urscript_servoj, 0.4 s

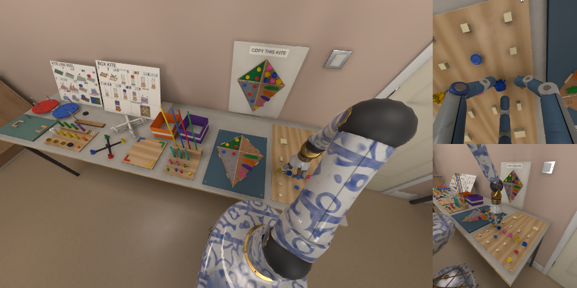R joints 16 32 -3 118 4 30 -71, 442 -124 817, 0 1 -100, 66 75 1, 38, tips 0 -27 146, 23 14 147, -24 14 147. Torso joints 504. Base. Camera 12 169 1520, 58 15 -80, 25 -97 0
servoj([0.2736, 0.5595, -0.0547, 2.0617, 0.0780, 0.5254, -1.2361])
rq_move(187)
set_thumb([0.000, -0.027, 0.146])
set_index([0.023, 0.014, 0.147])
set_middle([-0.024, 0.014, 0.147])
set_torso([0.504])
set_base([0.000, 0.000, 0.0000])

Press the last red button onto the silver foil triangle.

servoj([0.5563, 0.6101, -0.0450, 1.9572, 0.0532, 0.5795, -1.4862])
set_index([0.024, 0.015, 0.147])
set_base([0.000, 0.000, -0.0002])
